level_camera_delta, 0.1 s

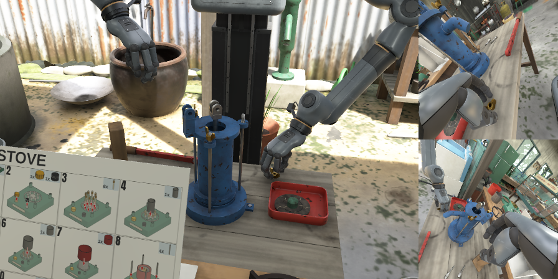R -160 345 886, 1 100 0, 69 0 -72, 23, tips 17 27 124, 25 67 125, 6 67 124, -13 41 66. L 197 663 933, -1 100 -2, 86 2 51, 32, tips 17 -23 123, 26 -71 124, 6 -71 124, -13 -40 66. Base. Camera 685, 0 51 86, 100 0 0

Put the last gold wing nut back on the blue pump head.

R500500500500500500499t500500500i500500500m500501500r500500500 L501504500500500500500t500500500i500500500m500500500r500500500 B500500500
